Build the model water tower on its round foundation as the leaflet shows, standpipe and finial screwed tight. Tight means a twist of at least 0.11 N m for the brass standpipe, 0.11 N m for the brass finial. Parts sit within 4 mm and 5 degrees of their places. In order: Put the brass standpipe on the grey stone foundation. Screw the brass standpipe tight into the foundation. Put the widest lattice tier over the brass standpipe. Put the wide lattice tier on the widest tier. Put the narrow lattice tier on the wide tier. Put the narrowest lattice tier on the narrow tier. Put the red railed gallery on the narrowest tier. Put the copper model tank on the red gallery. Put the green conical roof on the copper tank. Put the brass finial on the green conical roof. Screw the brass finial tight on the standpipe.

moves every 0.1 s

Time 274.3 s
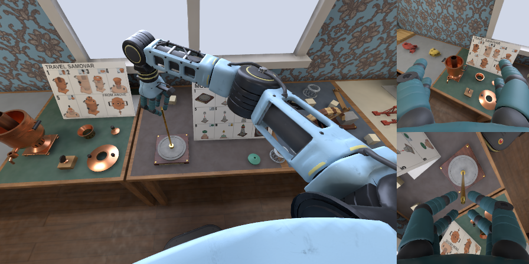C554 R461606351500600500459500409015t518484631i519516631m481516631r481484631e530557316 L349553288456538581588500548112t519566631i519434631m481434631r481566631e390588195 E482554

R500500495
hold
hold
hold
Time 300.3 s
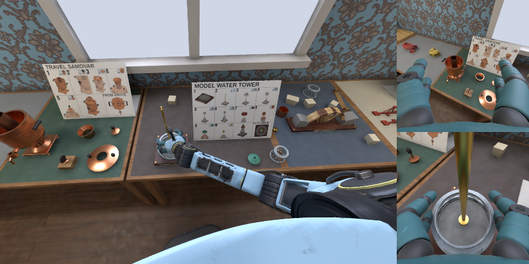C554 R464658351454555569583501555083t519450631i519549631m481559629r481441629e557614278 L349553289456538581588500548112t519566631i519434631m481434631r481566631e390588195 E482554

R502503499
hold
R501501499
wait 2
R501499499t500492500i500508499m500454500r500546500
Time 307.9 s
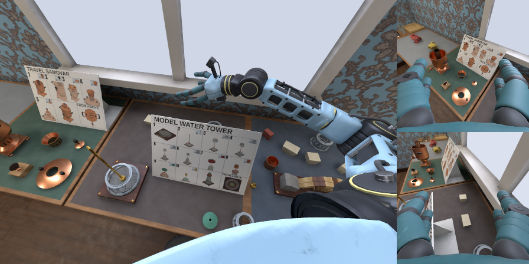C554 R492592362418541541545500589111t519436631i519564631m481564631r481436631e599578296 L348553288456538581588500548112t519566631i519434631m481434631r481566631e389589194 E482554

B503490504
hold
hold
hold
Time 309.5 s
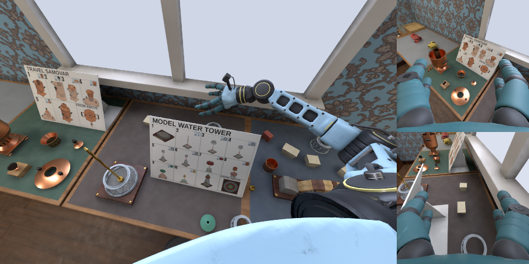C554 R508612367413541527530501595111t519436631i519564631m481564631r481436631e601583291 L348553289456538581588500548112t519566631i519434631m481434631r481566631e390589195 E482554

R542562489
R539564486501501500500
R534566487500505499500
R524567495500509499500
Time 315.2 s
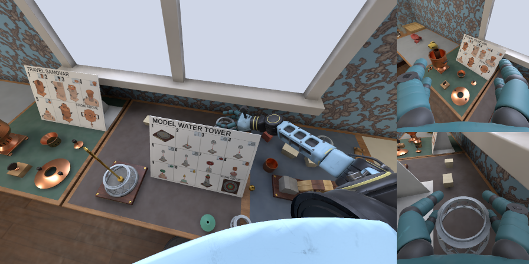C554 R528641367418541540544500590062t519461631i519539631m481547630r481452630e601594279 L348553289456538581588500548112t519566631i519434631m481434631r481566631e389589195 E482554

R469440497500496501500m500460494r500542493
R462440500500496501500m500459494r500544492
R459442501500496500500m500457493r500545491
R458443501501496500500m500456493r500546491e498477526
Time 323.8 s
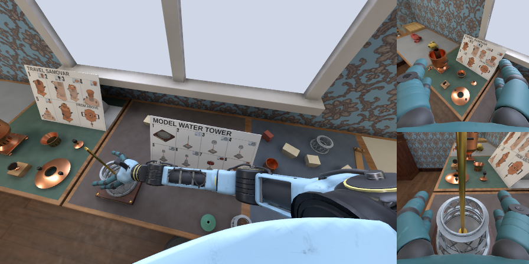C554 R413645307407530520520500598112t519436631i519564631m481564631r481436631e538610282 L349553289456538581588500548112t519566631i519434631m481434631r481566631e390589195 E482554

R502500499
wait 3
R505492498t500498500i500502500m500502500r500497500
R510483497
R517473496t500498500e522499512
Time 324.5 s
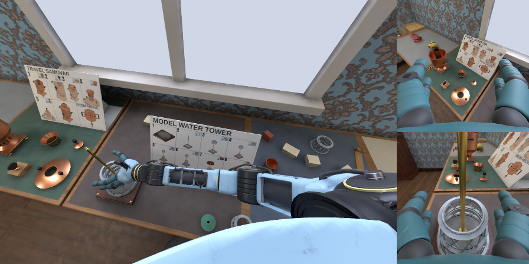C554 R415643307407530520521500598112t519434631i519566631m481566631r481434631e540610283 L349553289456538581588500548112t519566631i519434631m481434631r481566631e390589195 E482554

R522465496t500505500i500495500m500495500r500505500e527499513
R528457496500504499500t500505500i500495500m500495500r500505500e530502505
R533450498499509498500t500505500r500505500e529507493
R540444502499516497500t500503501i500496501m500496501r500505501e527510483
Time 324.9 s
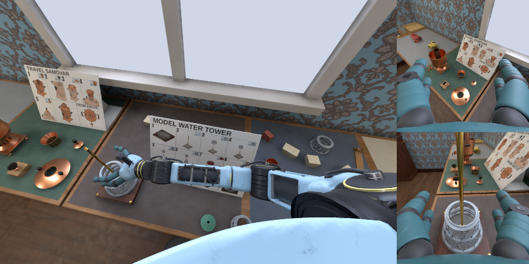C554 R423630306408532523524500597107t519439631i519561631m481562631r481438631e550611284 L349553289456538581588500548112t519566631i519434631m481434631r481566631e390589195 E482554

R547440509499522496500t500508502i500488503m500488503r500513503e522510479
R552442518498525496500t499500500i500499500m500499500r500501500e517508482
R556447527497526496500t500499499r500498499e513505487
R559454535497526496500i500505498m500505498e511503494
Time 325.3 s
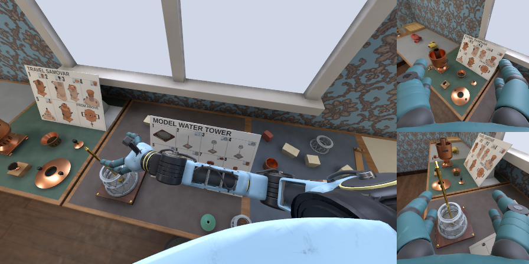C554 R439611312418537544548501588100t518441632i519557632m481557632r481443632e557614279 L349553289456538581588500548112t519566631i519434631m481434631r481566631e390589195 E482554

R561460539497525496500e510500499
R562466542497525496500t500499500e510499502
R563472545497524496500e510497505
R564477546497524497500e512496506
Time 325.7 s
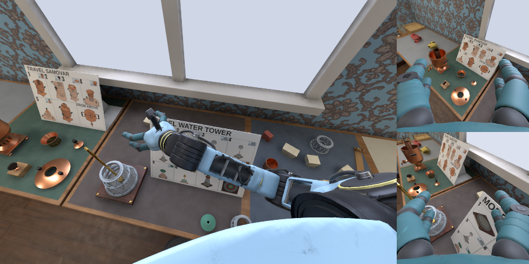C554 R463598328437543565572501569105t519439631i519560631m481560631r481440631e563613280 L349553289456538581588500548112t519566631i519434631m481434631r481566631e390589195 E482554

R565481546497523497500e514495508
R566485546497522497500e516494507
R568488545497522497500e518493506
R570492543497521497500e521493504
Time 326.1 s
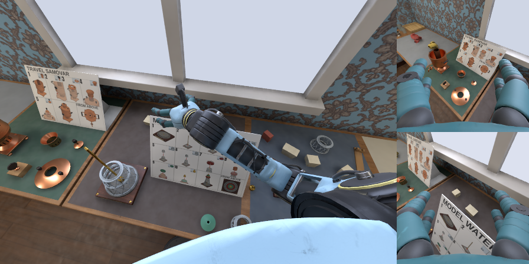C554 R482594342454547575585501552105t519439631i519560631m481560631r481440631e568611282 L349553289456538581588500548112t519566631i519434631m481434631r481566631e390589195 E482554

R572495541497521498500e523493502
R573499538497520498500e526493499
R575502535497520498500e528493495
R577506530497519499500e531492489
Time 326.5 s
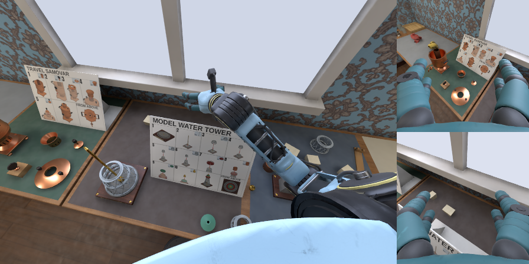C554 R506593356473551582595501531105t519439631i519560631m481560631r481440631e577609281 L349553289456538581588500548112t519566631i519434631m481434631r481566631e390589195 E482554

R579509525497518499500e532492485
R580512519497517499500e533492479
R581515514497517499500e532493474
R581518508497517499500e530493468
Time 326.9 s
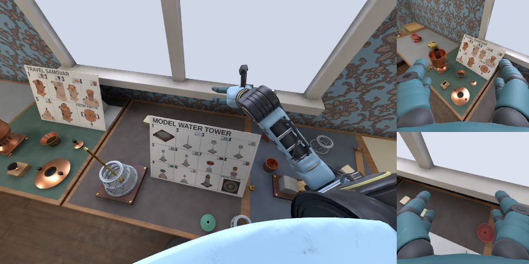C554 R532597363489554583599501513105t519439631i519560631m481560631r481440631e588606275 L348553289456538581588500548112t519566631i519434631m481434631r481566631e390589195 E482554

R580521502497516499500e527493463
R580524497497515499500e524493458
R579526492497515499500e519494455
R578528488498514499500e514495453
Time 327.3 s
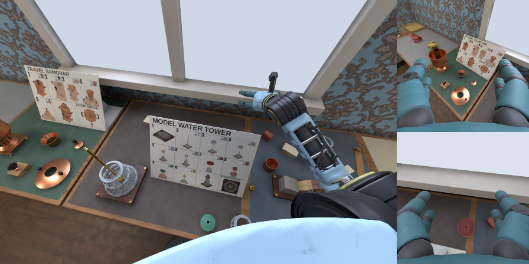C554 R558605364503557582600501496105t519439631i519560631m481560631r481440631e597604261 L348553289456538581588500548112t519566631i519434631m481434631r481566631e390589195 E482554

R577529485498514499500e509495452
R576531482498513500500e504495453
R576533480498513500500e501494455
R575535479498512500500e499493459
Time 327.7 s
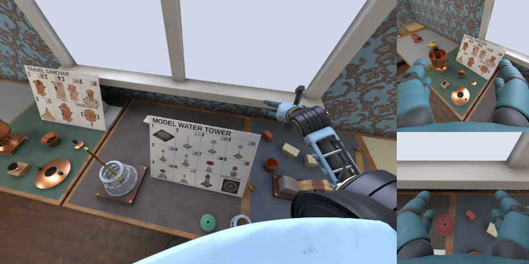C554 R584615359514559579598501482105t519439631i519560631m481560631r481440631e599602245 L348553289456538581588500548112t519566631i519434631m481434631r481566631e389589195 E482554

R574536478498511499500e499493464
R573537478498511499500e498493470
R573539479499510500500e499493477
R572540481499510500500e501493485
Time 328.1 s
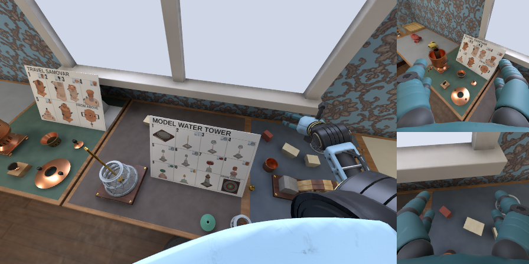C554 R608627353523561576595501470105t519439631i519560631m481560631r481440631e599599235 L348553289456538581588500548112t519566631i519434631m481434631r481566631e389589195 E482554

R572542483499509500500e504494492
R571544487499508500500e507494502
R571545491499507500500e510495511
R570546497499507500500e513495522
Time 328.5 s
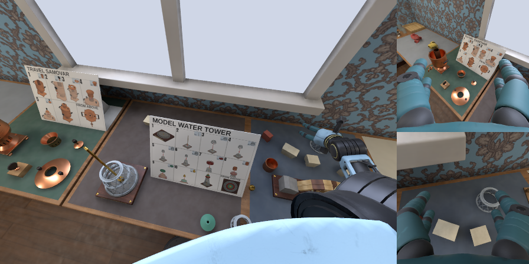C554 R632642349529562573593501462105t519439631i519560631m481560631r481440631e602597235 L348553289456538581588500548112t519566631i519434631m481434631r481566631e389589195 E482554

R567546502500506499500e515494531
R558540505500505499500
R547532504500504499500
R530519502
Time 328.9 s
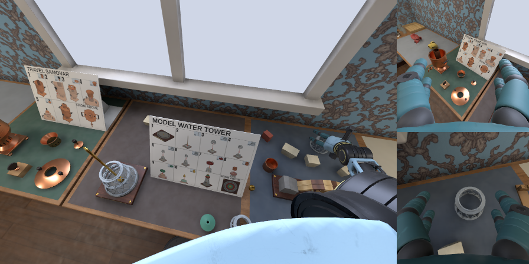C554 R651656351533562571590501457105t519439631i519560631m481560631r481440631e607594245 L348553289456538581588500548112t519566631i519434631m481434631r481566631e389589195 E482554

hold
R506502499
hold
R501499499500501500500
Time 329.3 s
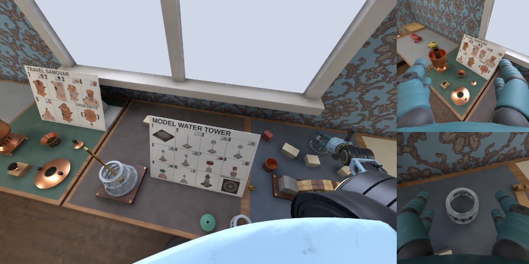C554 R656658351534562571590500456105t519439631i519560631m481560631r481440631e608593248 L348553289456538581588500548112t519566631i519434631m481434631r481566631e389589195 E482554

R500500499
hold
hold
R500506502
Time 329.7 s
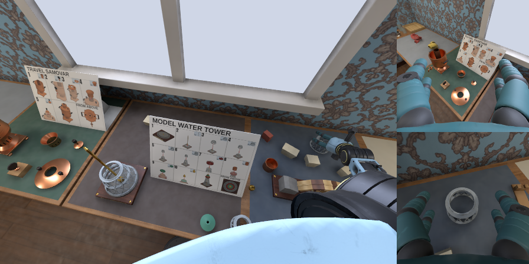C554 R656658351535562570589500455105t519439631i519560631m481560631r481440631e607594248 L348553289456538581588500548112t519566631i519434631m481434631r481566631e389589195 E482554

R501514505
R502521507
R503525507
R502526506
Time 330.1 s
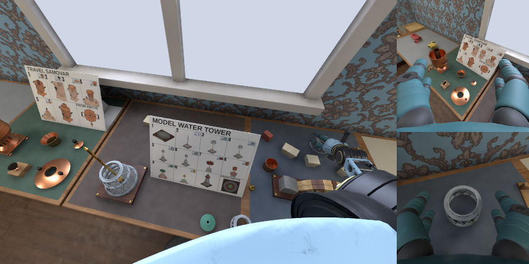C554 R656664353535562571589501455105t519439631i519560631m481560631r481440631e607595253 L348553289456538581588500548112t519566631i519434631m481434631r481566631e389589195 E482554

R502525506t500505500i500495500m500495500r500505500
R502521504
R503516503r500505500
hold
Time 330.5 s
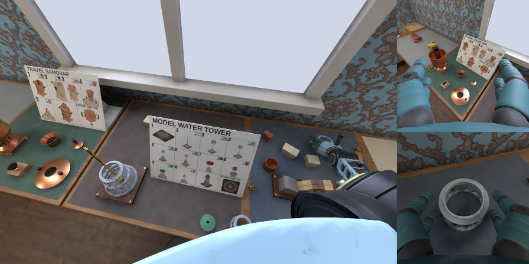C554 R657672355535562571590501455095t519444631i519556631m481556631r481444631e606595261 L348553289456538581588500548112t519566631i519434631m481434631r481566631e389589195 E482554

Rt500505500i500492501m500492501r500509501
Rt500502500i500497500m500497500r500503500
Rt500506501i500491501m500491501r500509501
Rt500509500i500493500m500493500r500508500
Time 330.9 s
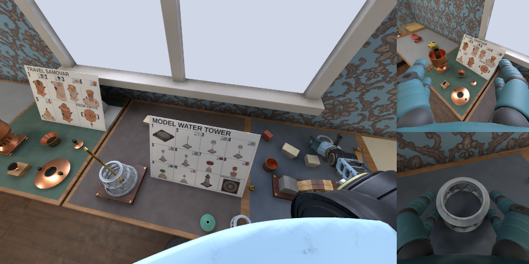C554 R657673355535562570589500455087t519447631i519551632m481551632r481450631e606595263 L348553289456538581588500548112t519566631i519434631m481434631r481566631e389589195 E482554

R500500499t500511500i500490500m500490500r500511500
Rt500510499i500491499m500491499r500510499
Rt500510499i500490499m500503499r500509499
Rt500501500i500499500m500498500r500502500
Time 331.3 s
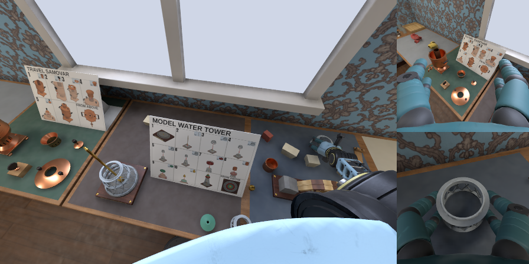C554 R657673355535562570589500455067t519459631i519543631m481546631r481459631e606595263 L348553289456538581588500548112t519566631i519434631m481434631r481566631e389589195 E482554

Rt500502500i500494500m500491500r500506500
Rt500505500i500488500m500484500r500511500
Rr500511500
Rm500487500
Rm500488500
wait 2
R499492499
R498482499
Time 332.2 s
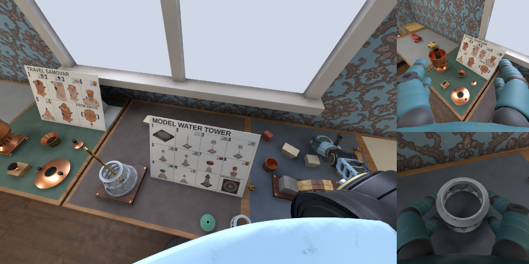C554 R657673355535562570589500455066t519459631i519541632m481544631r481459631e606595262 L348553289456538581588500548112t519566631i519434631m481434631r481566631e389589195 E482554

R494469499500499500500
R487459498500497499500e506496467
R471456497501493499500e505494462
R455459496501489499500e503493460
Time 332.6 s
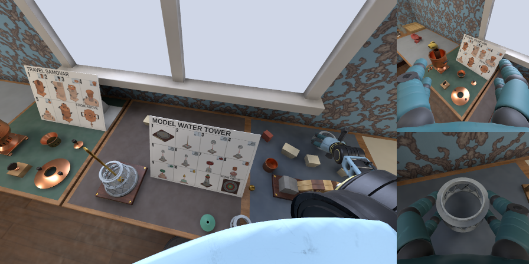C554 R652661355533562571591500458066t519459631i519541632m481543631r481459631e607594252 L348553289456538581588500548112t519566631i519434631m481434631r481566631e389588195 E482554

R443462496501486500500
R438465496501485500500
R436466497501485500500
R436467498501485501500
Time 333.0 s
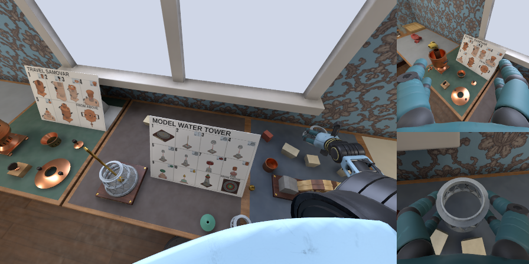C554 R633649353522562575596499473066t519459631i519541632m481543631r481459631e607593240 L348553289456538581588500548112t519566631i519434631m481434631r481566631e389589195 E482554

R436467500501485501500e503490483
R435467500500485501500e505489488
R435467501500485501500e506490493
R436466501500485501500e506491497
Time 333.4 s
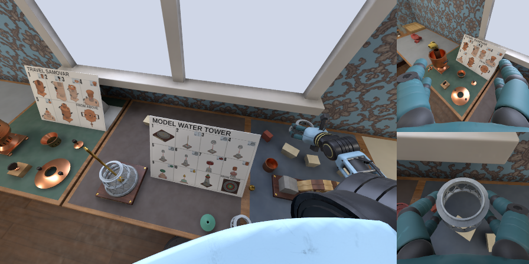C554 R611638353509562578599500489066t519459631i519541632m481543631r481459631e607590235 L348553289456538581588500548112t519566631i519434631m481434631r481566631e389589195 E482554

R436466502500485501500e507492502
R436465502500485501500e508492507
R436465503500485501500e508493512
R437464504501485501500e509493517
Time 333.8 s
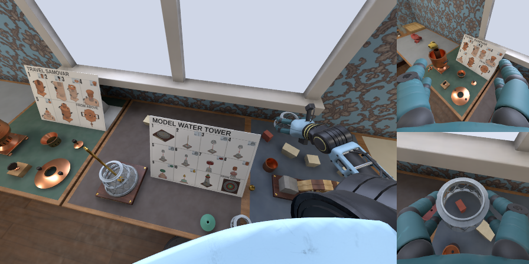C554 R590626354496562578600500505066t519459631i519541632m481543631r481459631e610588236 L348553289456538581588500548112t519566631i519434631m481434631r481566631e389588195 E482554

R438463505501485501500e509494524
R438463506500485501500e511493530
R438463506500485500500e511492537
R438462507500485500500e511489543
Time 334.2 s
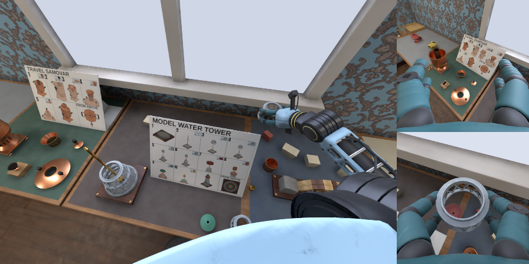C554 R569614355483562577598500522066t519459631i519541632m481543631r481459631e613586245 L348553289456538581588500548112t519566631i519434631m481434631r481566631e389589195 E482554

R439461507500485501500e511484549
R439460508500485501500e510478555
R439460508500485501500e508470559
R441461508500486501500e506457561
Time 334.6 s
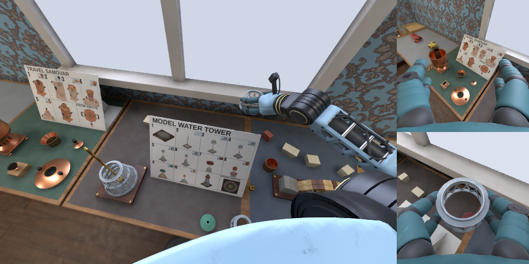C554 R548601358471562573593500538066t519459631i519541632m481543631r481458631e616580263 L348553289456538581588500548112t519566631i519434631m481434631r481566631e389588195 E482554

R449465506500488501500e505448554
R458471505500490501500e501449545
R467476504500491501500e494472534
R466476504500491500500e484507531
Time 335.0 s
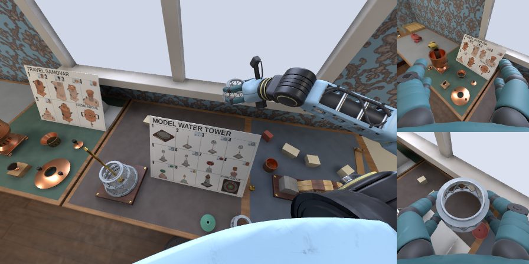C554 R531590360461562568587500550066t519459631i519541632m481543631r481458631e615566282 L349553289456538581588500548112t519566631i519434631m481434631r481566631e390589195 E482554

R456473503500490501500
R443470500500487501500
R435471495500486500500
R432474489501485500500
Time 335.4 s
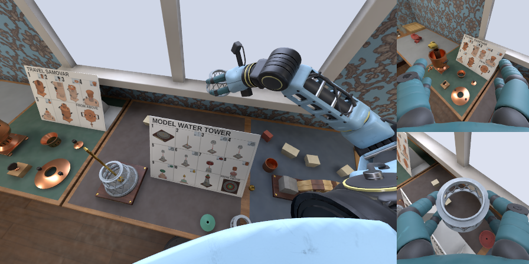C554 R515582360453562563581500559066t519459631i519541632m481543631r481458631e603577293 L348553289456538581588500548112t519566631i519434631m481434631r481566631e389589195 E482554

R432480483501485500500
R433485477501486501500
R435490473501486501500
R437495470500486501500
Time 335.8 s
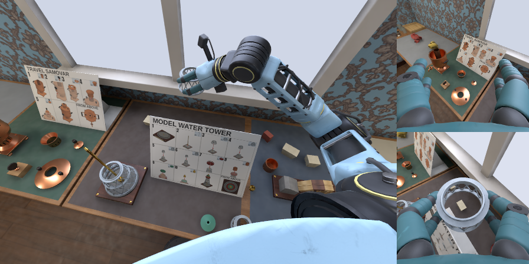C554 R492577353444562555570500572066t519459631i519541632m481543631r481458631e586583305 L349553289456538581588500548112t519566631i519434631m481434631r481566631e390589195 E482554

R438499468500486501500e455506518
R439502466500487501500e456504515
R440504465500487501500
R440505463500487501500
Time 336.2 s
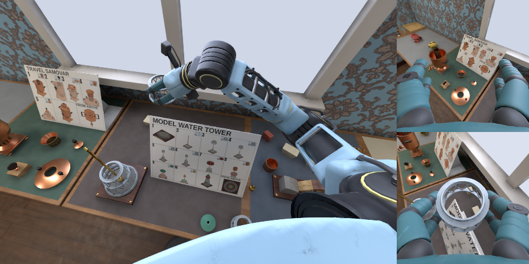C554 R470577342436562546558500582066t519459631i519541632m481543631r481458631e570584310 L349553289456538581588500548112t519566631i519434631m481434631r481566631e390589195 E482554

R441506463500486501500
R441507462500486501500
R442508462500487501500
R442508462500487501500e455499498
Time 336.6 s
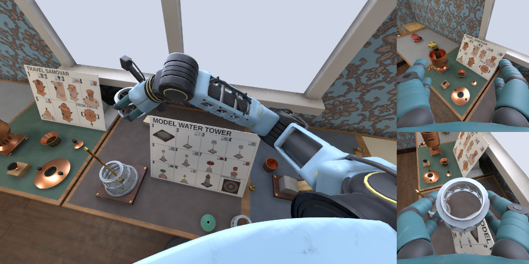C554 R450579329430562535544499590066t519459631i519541632m481543631r481458631e553586311 L349553289456538581588500548112t519566631i519434631m481434631r481566631e390589195 E482554

R443508462500487501500e456497496
R443509462500487501500e456496494
R443509462499487501500
R447509464499488501500
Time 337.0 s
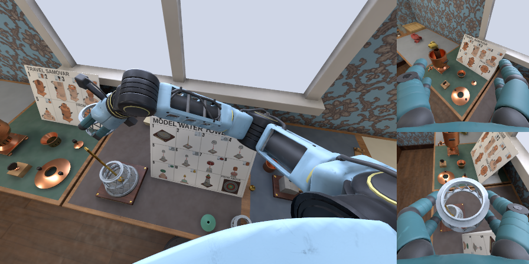C554 R429583316425562524530499595066t519459631i519541632m481543631r481458631e538584310 L349553289456538581588500548112t519566631i519434631m481434631r481566631e390589195 E482554

R455507470500490501500
R468505478500492501500
R483502487
R495501495
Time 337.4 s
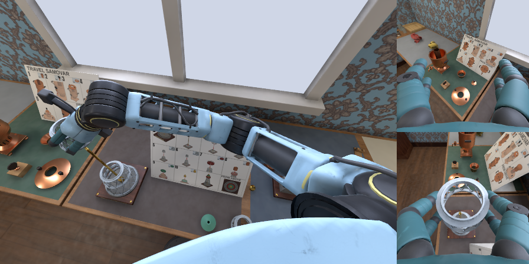C554 R416585308423562517520499598066t519459631i519541632m481543631r481458631e528583306 L349553289456538581588500548112t519566631i519434631m481434631r481566631e391589195 E482554

hold
hold
hold
R502511499
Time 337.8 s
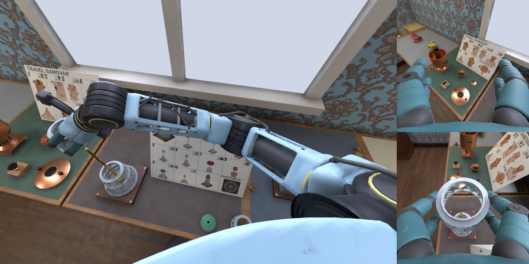C554 R416585307423562516520499598066t519459631i519541632m481543631r481458631e528583306 L349553289456538581588500548112t519566631i519434631m481434631r481566631e390589195 E482554

R502523498
R502540497e509516494
R502551497500500500500e511519492
R502558497e511521490
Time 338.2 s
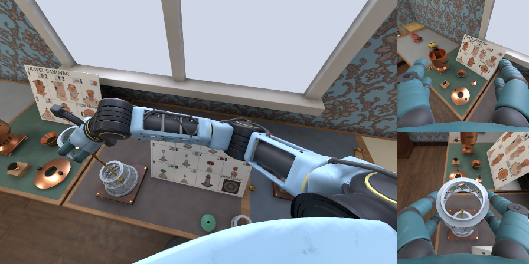C554 R416599307423562516520500598066t519459631i519541632m481543631r481458631e532590303 L349553289456538581588500548112t519566631i519434631m481434631r481566631e390589195 E482554

R502561498e511522487
R502562498e509521486
R502562498e507519485
R502562499e505518485
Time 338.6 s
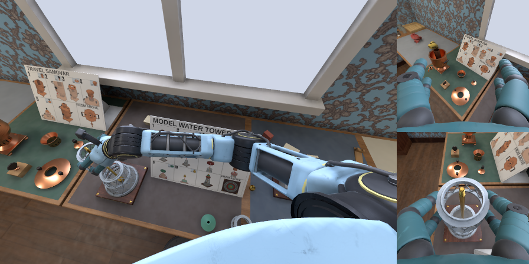C554 R416618307423562516520500598066t519459631i519541632m481543631r481458631e534595300 L349553289456538581588500548112t519566631i519434631m481434631r481566631e390589195 E482554

R502560499500500500500e503516485
R502553499e500513486
R502542499e499509489
R502525499
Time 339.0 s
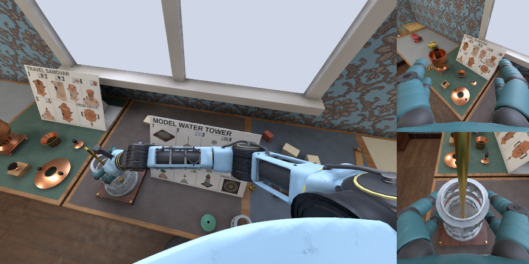C554 R416636306423562516520500598066t519459631i519541632m481543631r481458631e535600295 L349553289456538581588500548112t519566631i519434631m481434631r481566631e390589195 E482554

R502512499
R502503499
hold
hold
hold
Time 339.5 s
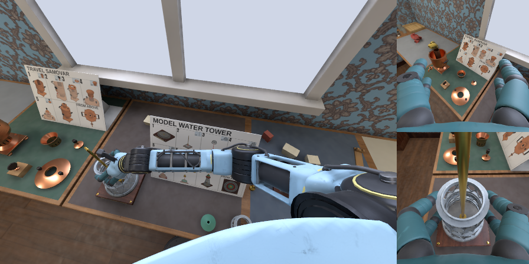C554 R416640306423562516520500598066t519459631i519541632m481543631r481458631e535601294 L349553289456538581588500548112t519566631i519434631m481434631r481566631e390589195 E482554

R502501499
R502503499
R502505499
R501505499
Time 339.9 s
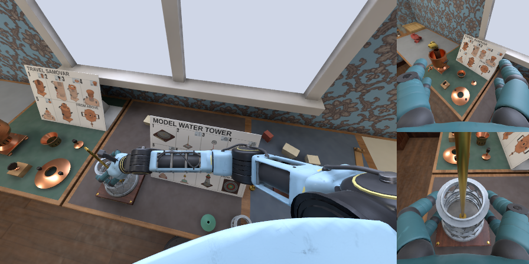C554 R416641306423562516520500598066t519459631i519541632m481543631r481458631e535601294 L349553289456538581588500548112t519566631i519434631m481434631r481566631e390589195 E482554

hold
hold
R502500499500500499500
hold
